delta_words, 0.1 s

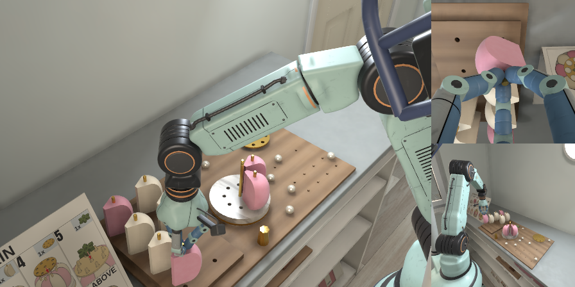R -46 799 626, 0 100 -1, -95 0 -30, 3, tips 0 -7 146, 9 6 147, -9 5 146. Base. Camera 970, 1 65 76, 100 -2 0

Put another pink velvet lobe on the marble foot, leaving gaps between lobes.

R right 1 up 38 away 1 tipaway 1 ccw 2 close 3t500510494i488492493m510494494
